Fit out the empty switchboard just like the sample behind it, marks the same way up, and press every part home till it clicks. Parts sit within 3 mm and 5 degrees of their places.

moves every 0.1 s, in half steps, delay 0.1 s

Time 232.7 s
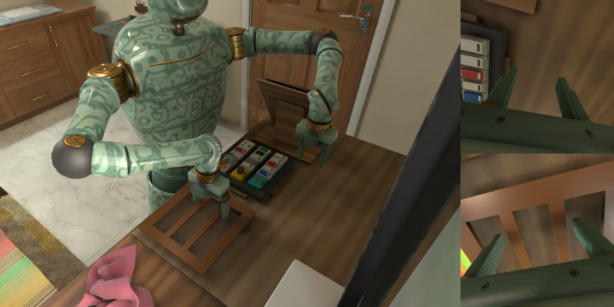C540 R483678399499600501581501441098e418604373 L559661432500600500581500441057e574593503

hold
hold
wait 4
R499496501
hold
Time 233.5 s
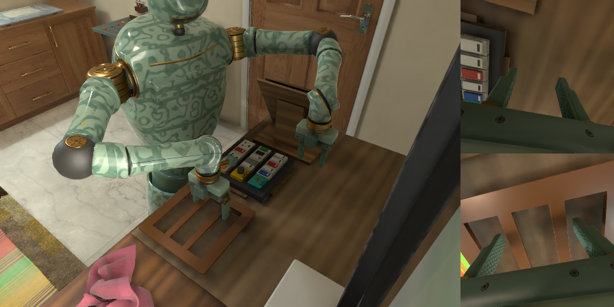C540 R483678399499600501581501441098e418605373 L559661432500600500581500441057e574593503

hold
R500500500
hold
hold
R500502503
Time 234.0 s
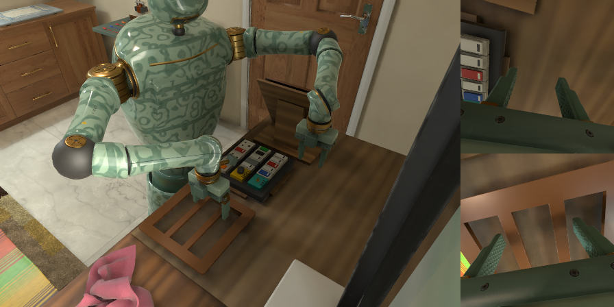C540 R483678399499600501581501441098e418605373 L559661432500600500581500441057e574593503

hold
hold
hold
R500498500500500500460
R500498500500500500460
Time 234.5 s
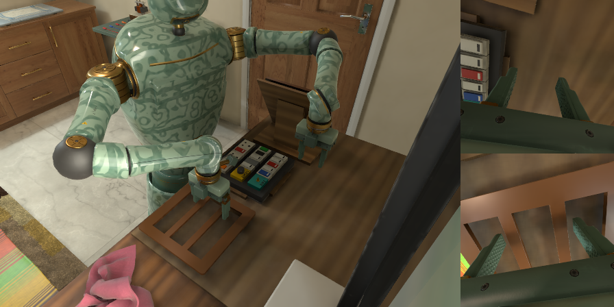C540 R483678399499600501581501441098e418605373 L559661432500600500581500441057e574593503

R500498500500500500460
R499500501500500500490
R499490501500500500490
R499476501500500500490
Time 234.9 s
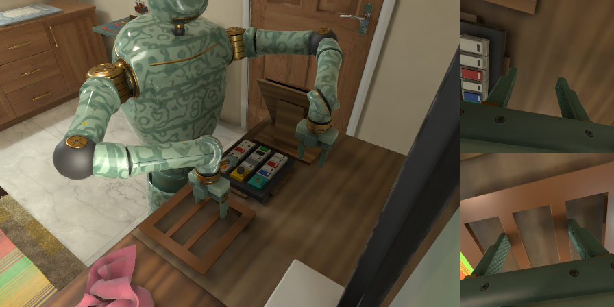C540 R483678399499600501581501441083e418605373 L559661432500600500581500441057e574593503

R497452497500490500500
R493430493501472501500
R491416484500452503500
R487416477500432503500
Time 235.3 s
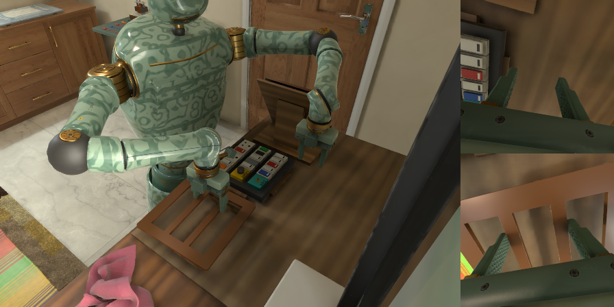C540 R482670398499600502586502449083e417600372 L559661432500600500581500441057e574593503

R488428470499420501500e479440506
R494446464500418500500e488452508
R505470458500418500500e501466507
R518492451500418500500e511484503
